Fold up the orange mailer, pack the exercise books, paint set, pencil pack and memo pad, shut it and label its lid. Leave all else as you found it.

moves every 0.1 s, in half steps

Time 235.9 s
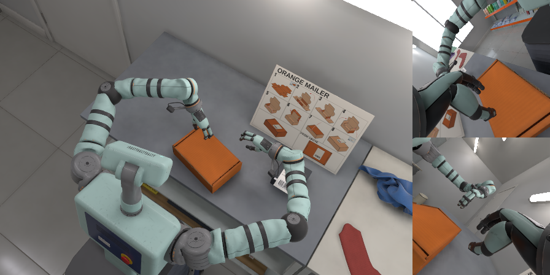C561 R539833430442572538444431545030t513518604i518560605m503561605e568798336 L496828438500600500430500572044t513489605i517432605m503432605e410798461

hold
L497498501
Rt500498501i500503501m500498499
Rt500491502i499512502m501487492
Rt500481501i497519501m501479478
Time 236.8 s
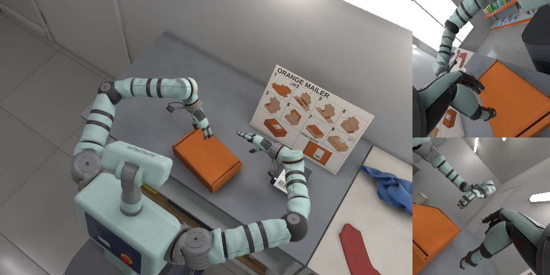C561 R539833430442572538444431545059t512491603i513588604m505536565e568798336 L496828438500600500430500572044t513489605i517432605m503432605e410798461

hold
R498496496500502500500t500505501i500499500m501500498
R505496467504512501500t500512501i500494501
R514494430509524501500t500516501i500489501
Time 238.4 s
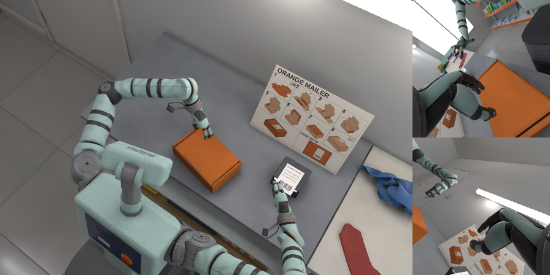C561 R565829382491550586493413549010t513523604i513555604m505536562e555781281 L496828438500600500430500572044t513489605i517432605m503432605e410798461

R551492467511532502500
R548492468511532502500t500498501
R531494480509522501500
hold
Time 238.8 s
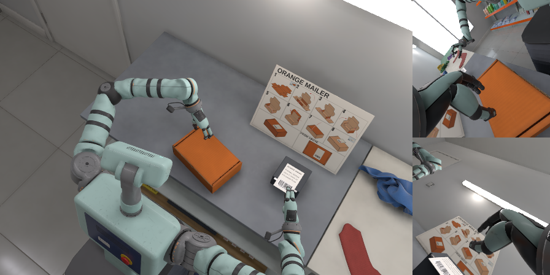C561 R574828377507544590503410543013t513521605i513557605m505536563e553779279 L496828438500600500430500572044t513489605i517432605m503432605e410798461

R500496500500502500500
hold
R496498499
R496532502
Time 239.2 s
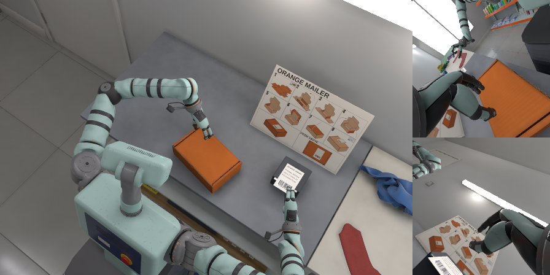C561 R574829377508544590504410544013t513521605i513557605m505536563e553779279 L496828438500600500430500572044t513489605i517432605m503432605e410798461

R500574507
R502592518
R503588531
R499556531e529550539
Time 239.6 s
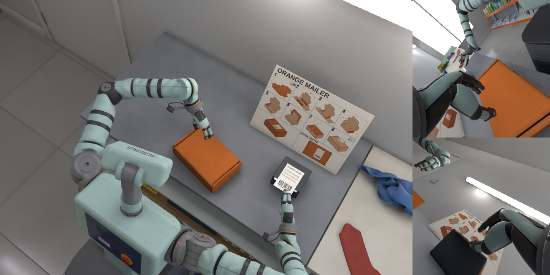C561 R575849382507543590504410543013t513521605i513557605m505536563e562793287 L496828438500600500430500572044t513489605i517432605m503432605e410798461

R495516521
R497496515
R498496513
R499498516
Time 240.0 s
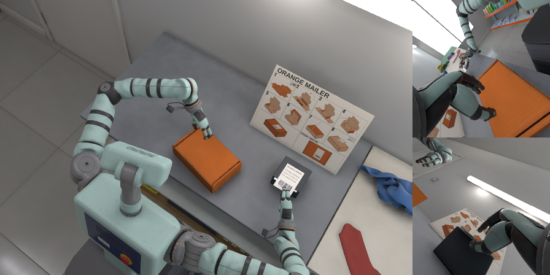C561 R575850386508544590504410544013t513521605i513557605m505536563e564796290 L496828438500600500430500572044t513489605i517432605m503432605e410798461

R500498517
R500496517
R497496515
R496496509
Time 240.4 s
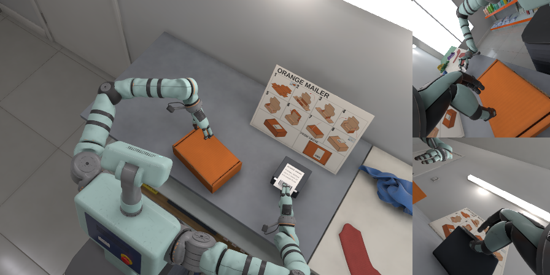C561 R576850390508544590504410544013t513521605i513557605m505536563e565798292 L496828438500600500430500572044t513489605i517432605m503432605e410798461

hold
hold
R498496499
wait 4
Rt500506500i500496500
Ri500495500
Rt500506500
